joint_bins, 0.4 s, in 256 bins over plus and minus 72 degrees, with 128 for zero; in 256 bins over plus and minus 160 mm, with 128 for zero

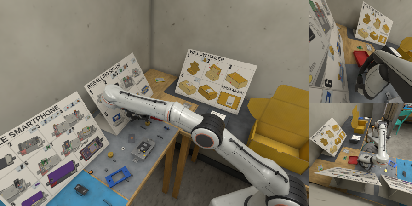R joints -46 55 40 -81 127 81, 647 398 24, 16 -1 -99, 19 -98 4, 1, tips 24 49 155, 26 81 157, 9 63 92, -14 58 82, -31 58 74. Torso joints 361. Camera -94 544 752, 74 -23 -63, -28 -96 2

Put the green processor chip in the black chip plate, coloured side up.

121 105 165 132 90 155 0 128 128 128 128 128 128 128 128 128 128 129 127 128 128 128 128
